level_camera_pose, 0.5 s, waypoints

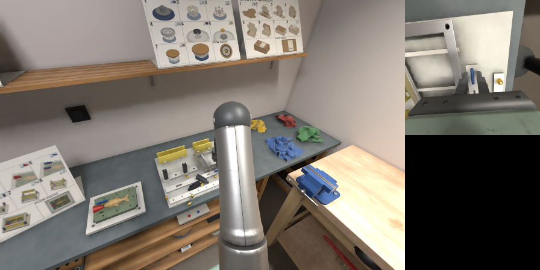R 96 696 617, 0 100 0, 41 0 -91, 20. Base. Camera 1604, 0 60 80, 100 0 0
R524674404500600500541500409020 B500500500

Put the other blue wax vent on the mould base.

R524677404500600500541500409020
